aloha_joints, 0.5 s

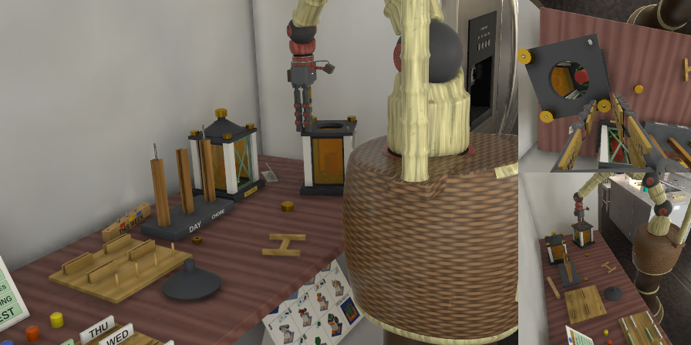R joints 35 34 28 71 0 46 -50, 588 -385 226, 0 0 -100, -26 97 0, 34. Torso joints 425. Base. Camera -476 1175 697, 60 -74 -31, -79 -61 -7
[0.605, 0.588, 0.494, 1.245, -0.002, 0.808, -0.864, 0.26, 0.425, 0.000, 0.000, 0.000]

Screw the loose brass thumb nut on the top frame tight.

[0.605, 0.591, 0.493, 1.243, 0.001, 0.812, -1.971, 0.26, 0.425, 0.000, 0.000, 0.000]
